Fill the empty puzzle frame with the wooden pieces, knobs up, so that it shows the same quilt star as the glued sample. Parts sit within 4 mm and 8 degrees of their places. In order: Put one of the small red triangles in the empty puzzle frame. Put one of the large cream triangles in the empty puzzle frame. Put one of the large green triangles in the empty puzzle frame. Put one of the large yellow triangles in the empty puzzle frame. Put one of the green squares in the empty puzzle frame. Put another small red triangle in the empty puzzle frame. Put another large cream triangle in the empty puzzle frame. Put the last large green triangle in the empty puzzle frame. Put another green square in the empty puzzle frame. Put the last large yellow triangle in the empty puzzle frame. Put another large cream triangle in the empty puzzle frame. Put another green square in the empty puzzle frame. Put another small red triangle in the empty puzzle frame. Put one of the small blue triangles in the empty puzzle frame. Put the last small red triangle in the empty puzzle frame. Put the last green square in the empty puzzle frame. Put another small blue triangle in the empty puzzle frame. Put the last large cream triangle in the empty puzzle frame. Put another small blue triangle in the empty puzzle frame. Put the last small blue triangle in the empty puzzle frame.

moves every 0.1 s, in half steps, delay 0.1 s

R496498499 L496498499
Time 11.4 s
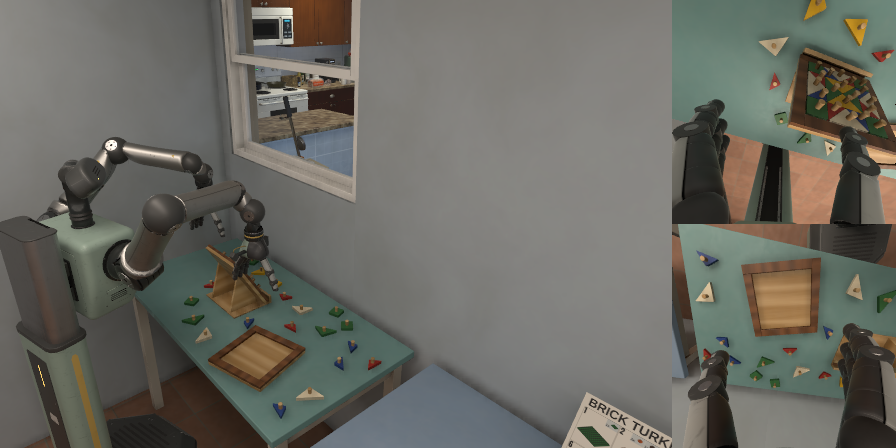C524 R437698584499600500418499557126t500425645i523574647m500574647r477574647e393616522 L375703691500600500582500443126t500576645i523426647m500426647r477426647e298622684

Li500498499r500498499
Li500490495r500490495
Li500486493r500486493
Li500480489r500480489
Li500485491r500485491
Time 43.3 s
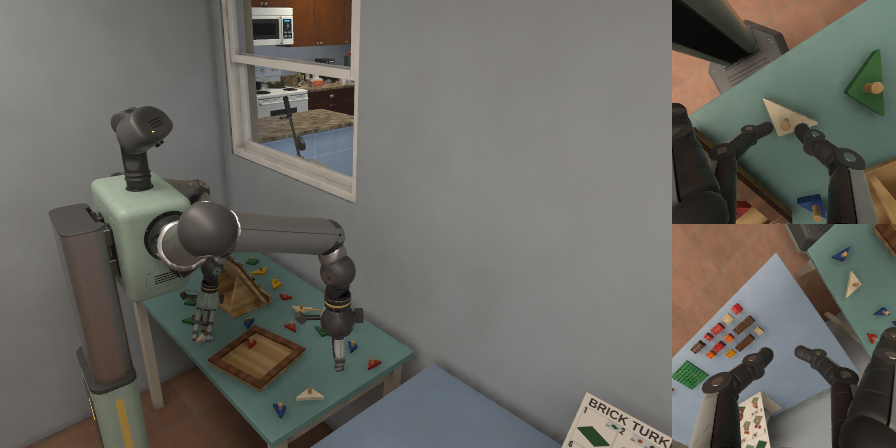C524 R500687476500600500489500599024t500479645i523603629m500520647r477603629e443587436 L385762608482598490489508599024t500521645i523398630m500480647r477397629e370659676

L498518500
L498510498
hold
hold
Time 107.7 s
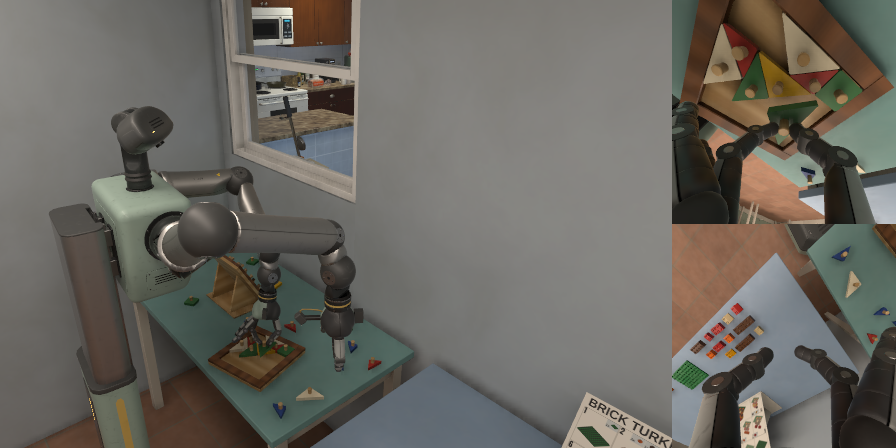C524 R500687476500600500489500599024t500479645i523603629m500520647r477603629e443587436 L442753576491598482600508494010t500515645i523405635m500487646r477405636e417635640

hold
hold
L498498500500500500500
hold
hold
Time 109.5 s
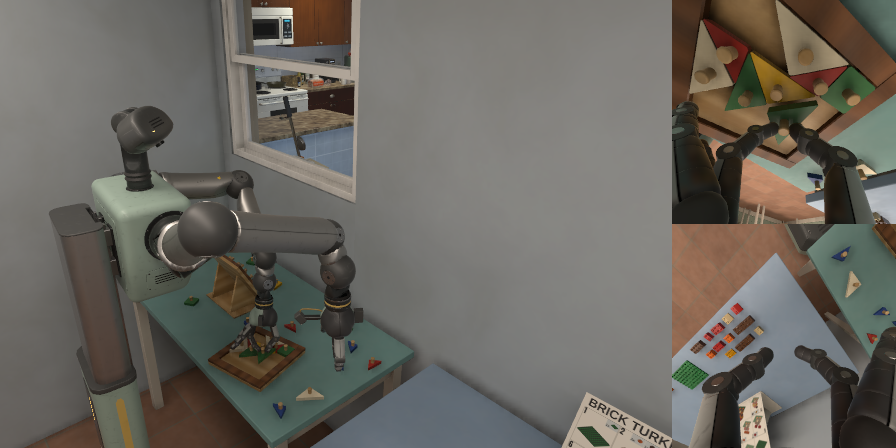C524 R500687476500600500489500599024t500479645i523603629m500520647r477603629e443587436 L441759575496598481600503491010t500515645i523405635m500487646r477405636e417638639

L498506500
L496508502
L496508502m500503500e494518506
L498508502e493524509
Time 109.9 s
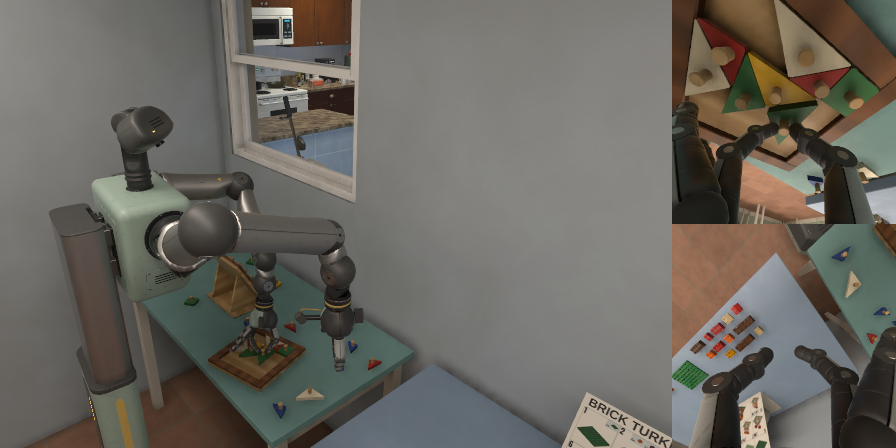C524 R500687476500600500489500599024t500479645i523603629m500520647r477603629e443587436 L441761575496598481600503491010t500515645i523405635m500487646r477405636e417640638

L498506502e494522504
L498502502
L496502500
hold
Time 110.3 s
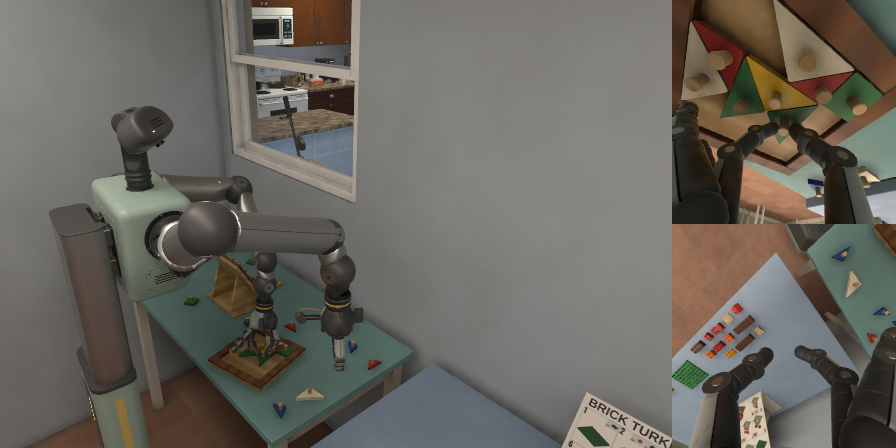C524 R500687476500600500489500599024t500479645i523603629m500520647r477603629e443587436 L441762576496598481600503491010t500514645i523405635m500486647r477405636e416644640

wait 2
Lt500499499m500502499r500498499
L498500500t500501500m500501500r500499500
Lm500499500
Lt500501500
Lt500502500m500498500
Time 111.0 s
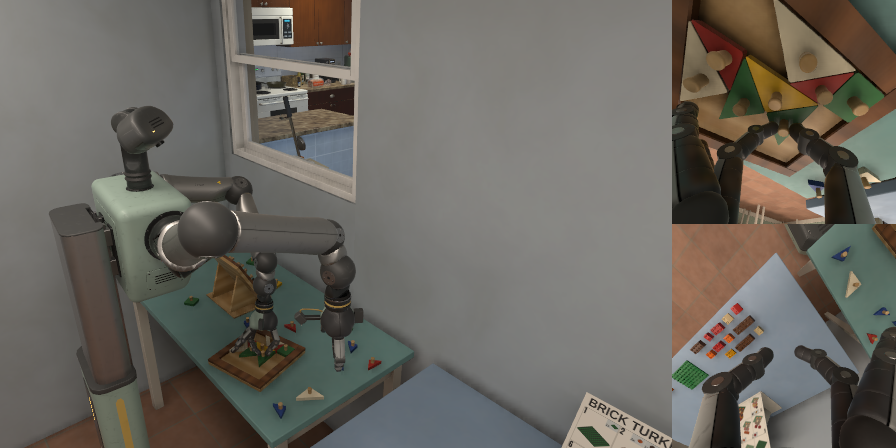C524 R500687476500600500489500599024t500479645i523603629m500520647r477603629e443587436 L441763576496598481600503491012t500515645i523405635m500486647r477405636e416644640

L498496500m500498500
L496484502t500506500i500499500m500495500
L492472505t500506500i500496497m500494499r500495496
L477460516504498500500i500495496m500496499
L456454533508494499500i500496496
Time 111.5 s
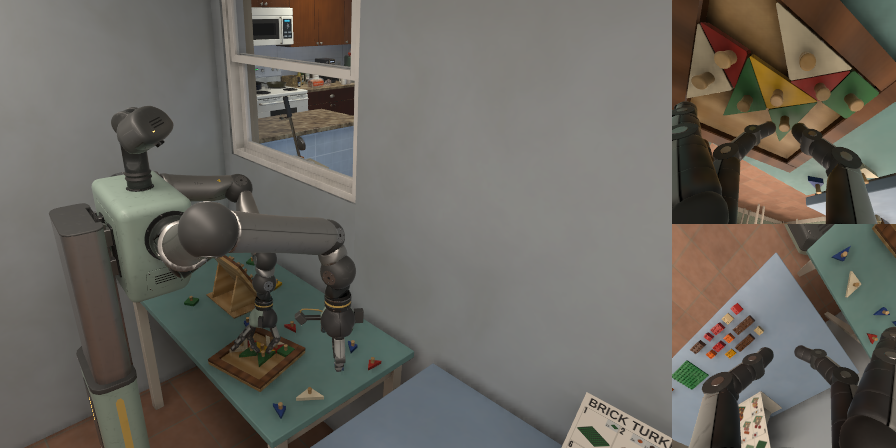C524 R500687476500600500489500599024t500479645i523603629m500520647r477603629e443587436 L441760576496598481600503491020t500519645i523403634m500482647r477405636e416642641

L430468555510490499500t500501500i500495495r500495496
L411488574514488501500
L403498583516488503500r500497497e456500557
L400498589518490503500i500495495e448504562
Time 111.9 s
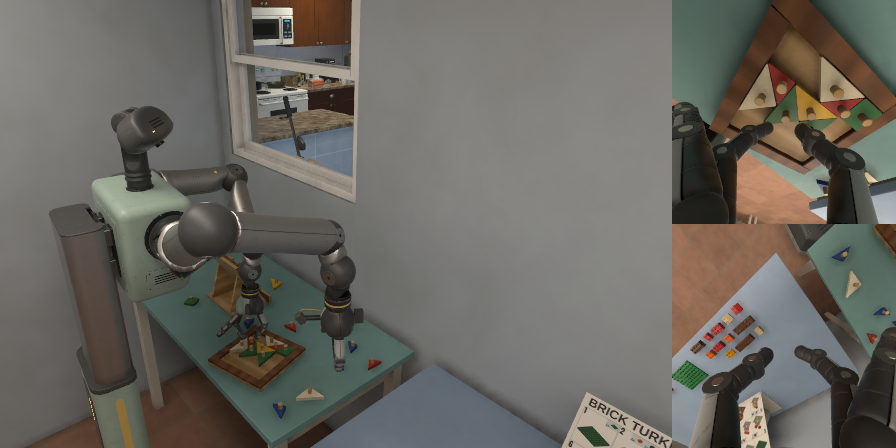C524 R500687476500600500489500599024t500479645i523603629m500520647r477603629e443587436 L427753588497599488600503498024t500522645i523403634m500480646r477400632e410636651

L398500589518492503500r500497497e436520565
L402500589518494503500e424532565
L402500593518496503500e410536566
L404498595518498503500e406528559
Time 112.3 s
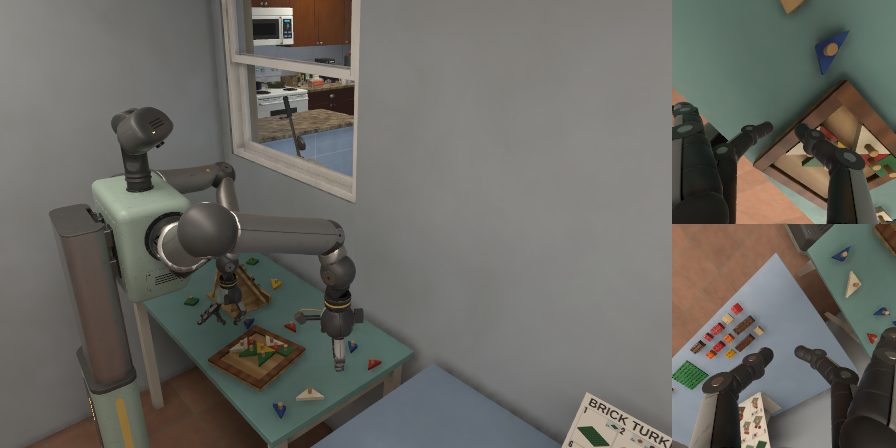C524 R500687476500600500489500599024t500479645i523603629m500520647r477603629e443588436 L406753608496600501600504505024t500522645i523402634m500480646r477400632e395640666

L408500593518500505500
L408500597518500505500r500496496
L411500598518500503500e396500539
L412500596518500503500e382504536
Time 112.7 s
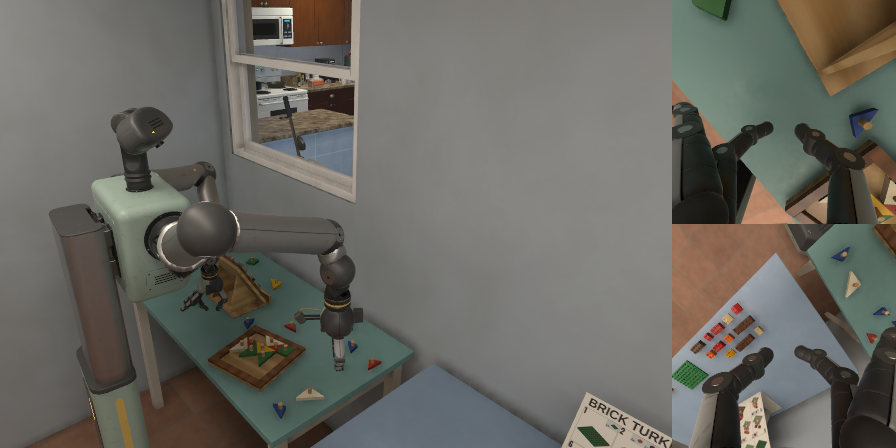C524 R500687476500600500489500599024t500479645i523603629m500520647r477603629e443588436 L385753630493599515600506506024t500522645i523402634m500480646r477400632e374642678

L413500600518502503500e364504528
L415502600518502503500e351502518
L426512587516500503500e358514502
L437520575514500503500e371518491
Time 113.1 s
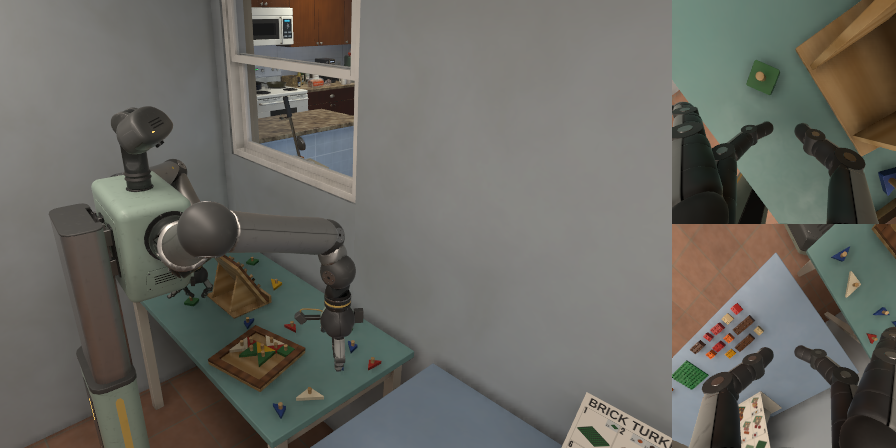C524 R500687476500600500489500599024t500479645i523603629m500520647r477603629e443587436 L369753649492596526600507506024t500522645i523402634m500480646r477400631e344642685

L457522551510500501500e413516486
L478520528506500500500e453514487
L493514511e479512493
hold
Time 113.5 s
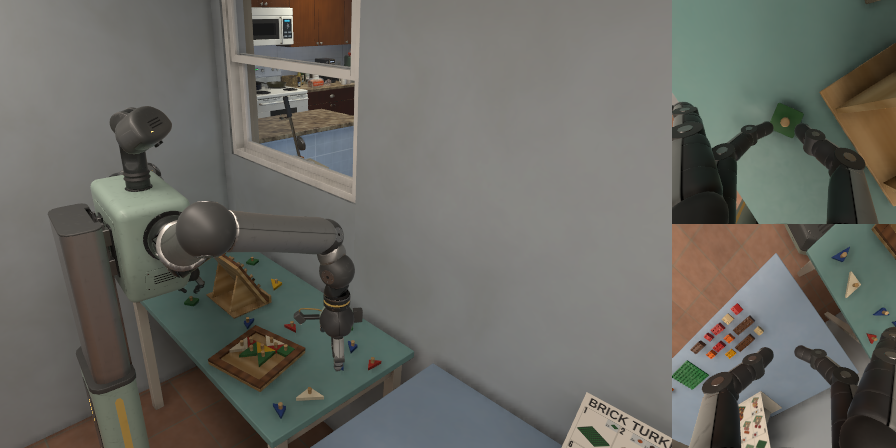C524 R500687476500600500489500599024t500479645i523603629m500520647r477603629e444588436 L357758664490593535599508507024t500522645i523402634m500480646r477400631e323646683

hold
hold
hold
hold
hold
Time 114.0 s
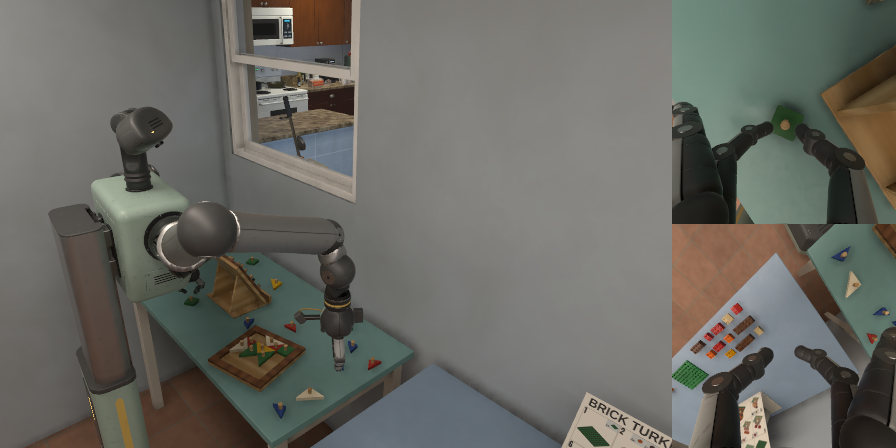C524 R500687476500600500489500599024t500479645i523603629m500520647r477603629e443588436 L357759664490593535599508507024t500522645i523402634m500480646r477400631e322646683

hold
L500500498
hold
L498500500
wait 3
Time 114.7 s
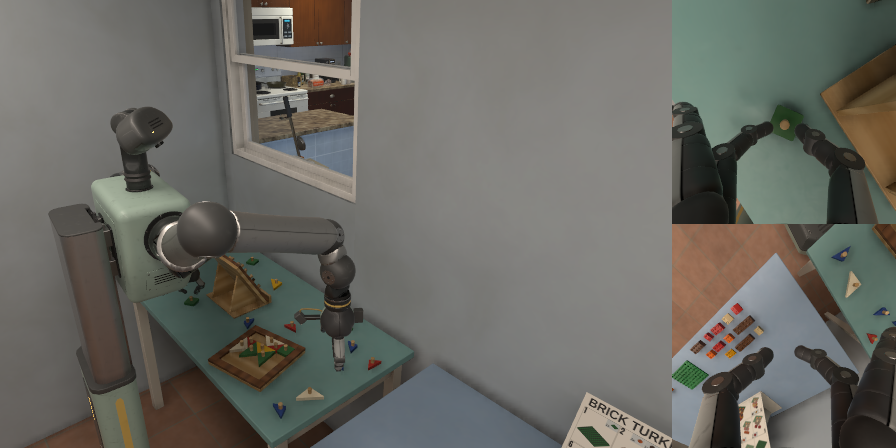C524 R500687476500600500489500599024t500479645i523603629m500520647r477603629e443588436 L357759664490593535599508507024t500522645i523402634m500480646r477400631e323647683

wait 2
L498510500500498500500
L498520502
L498526502
L498526500
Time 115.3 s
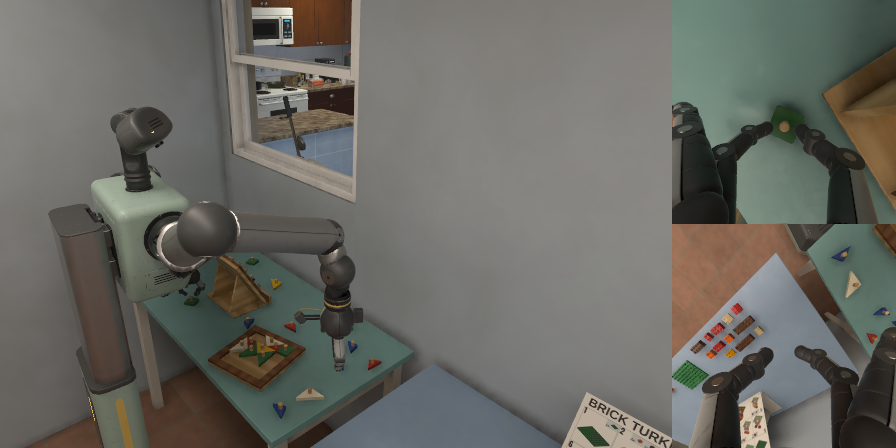C524 R500687476500600500489500599024t500479645i523603629m500520647r477603629e443588436 L357762665490593535599508508024t500522645i523402634m500480646r477400631e323648683

L498518498
L498508498
L498502500e496504496
Le494504496
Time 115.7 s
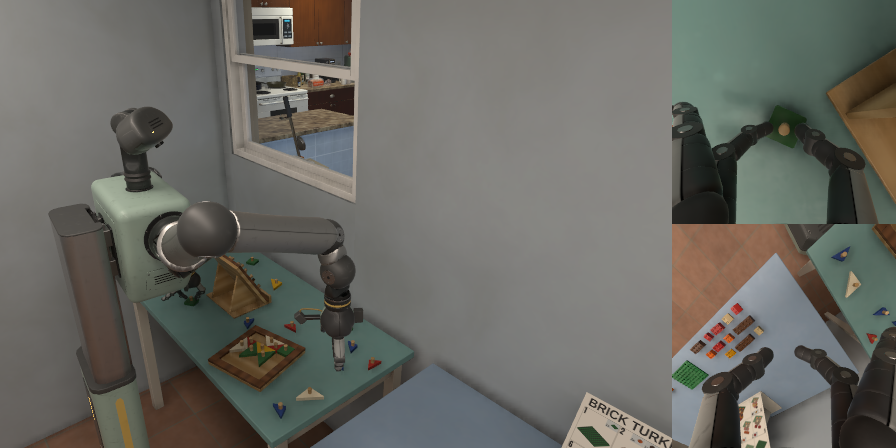C524 R500687476500600500489500599024t500479645i523603629m500520647r477603629e443588436 L357765664490593535599508508024t500522645i523402634m500480646r477400631e324650683

hold
hold
Lt500498500m500501500r500497498
Lt500495500m500505500
Lt500495500
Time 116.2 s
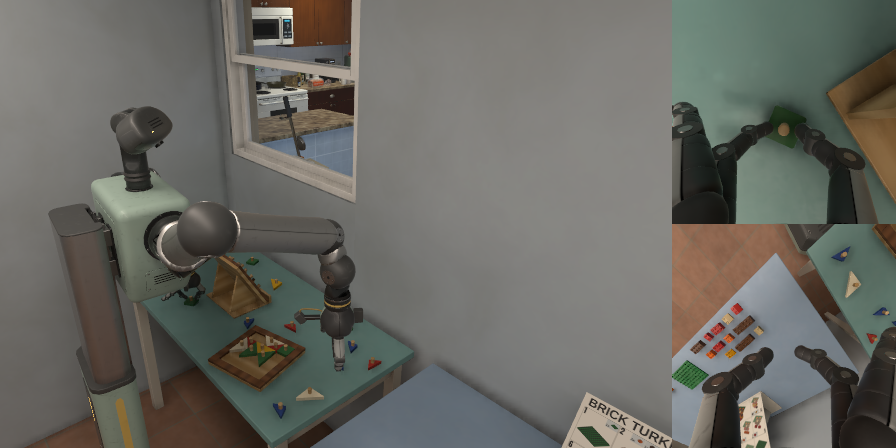C524 R500687476500600500489500599024t500479645i523603629m500520647r477603629e444588436 L357766664490593535599508508024t500521645i523402634m500480646r477399631e323650682

Lt500495500m500505500
Lt500495500m500505500
Lt500495500m500505500
Lt500495500m500505500
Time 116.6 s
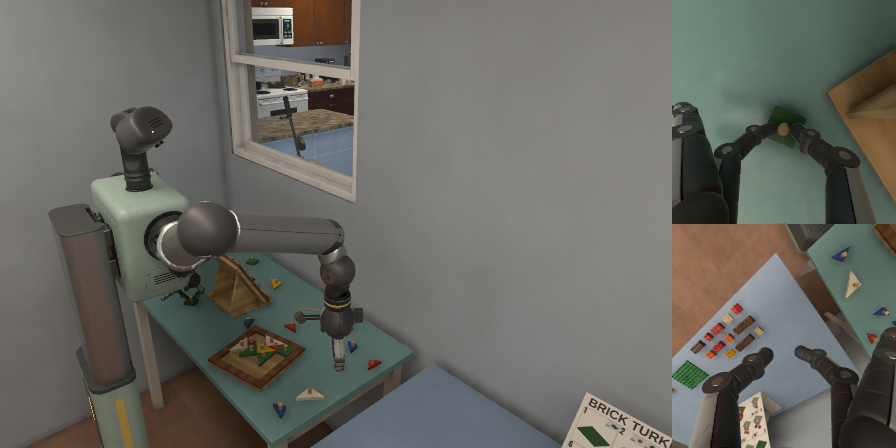C524 R500687476500600500489500599024t500479645i523603629m500520647r477603629e444588436 L357766664490593535599508508012t500516645i523402634m500486647r477397629e323650682

Lt500498499m500503499r500501501
L498498500i500497498m500504498r500504503
L498486500i500498499r500506505
L500470496500498500500i500499499r500506505
L511446481500494500500i500501501m500503499
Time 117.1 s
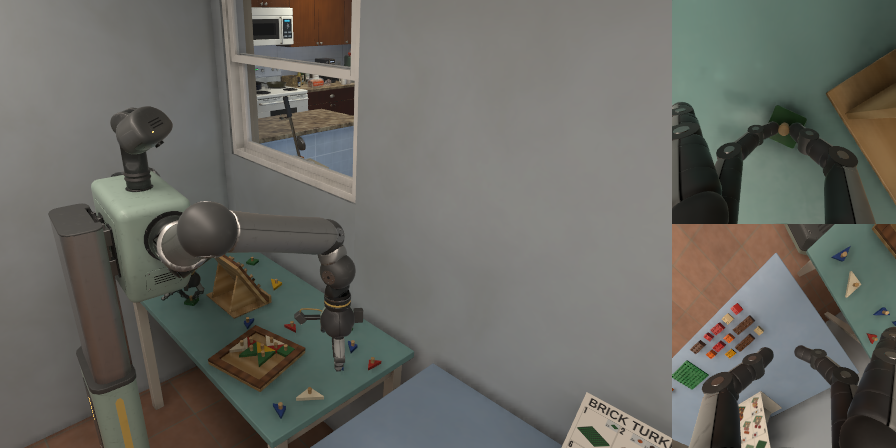C524 R500687476500600500489500599024t500479645i523603629m500520647r477603629e444588436 L357764665490593535599508508011t500515645i523401632m500487647r477401632e323649682

L522432464500488500500
L536448445500480500500e619504510
L545476431500472502500r500502501e681498503
L551488424502470502500e706488486
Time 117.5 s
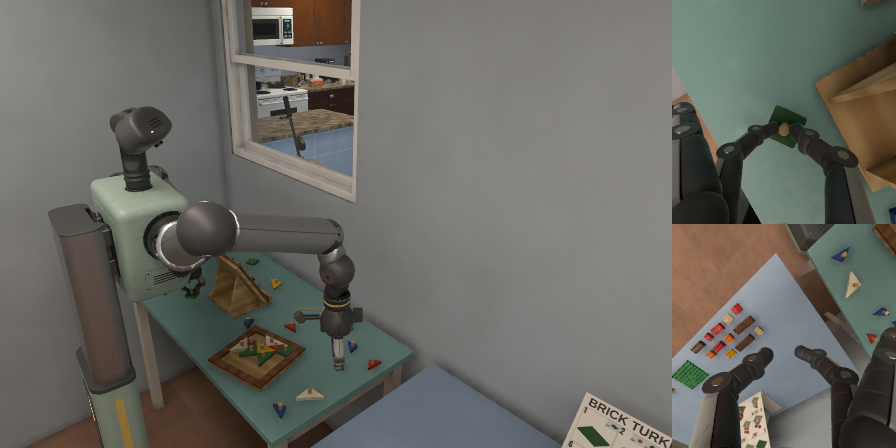C524 R500687476500600500489500599024t500479645i523603629m500520647r477603629e444588436 L362753657488594533598507517011t500515645i523402634m500487647r477404635e335648684

L554492414502466502500e700490460
L557496404502462502500e684494439
L563500393500458502500e675482418
L566500387500456502500e662464403
